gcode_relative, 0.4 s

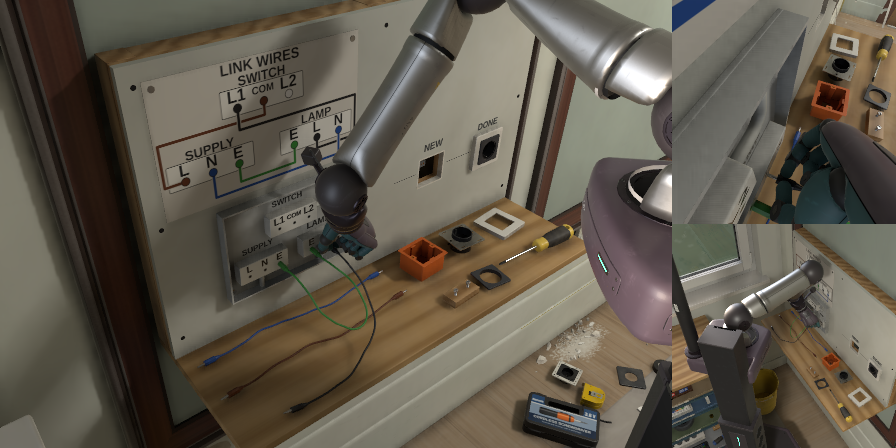R 512 -211 121, 47 -12 -87, -65 -72 -26, 0, tips 17 37 106, 18 56 109, 7 45 63, -10 43 56, -22 42 51. Base. Camera 381 665 802, 11 -81 -57, -99 -14 0

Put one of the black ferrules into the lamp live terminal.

G91 G1 X4.5 Y-4.3 Z-0.1
M100 (thumb) 2.3 8.3 -9.1
M100 (index) 2.7 -7.0 -9.1
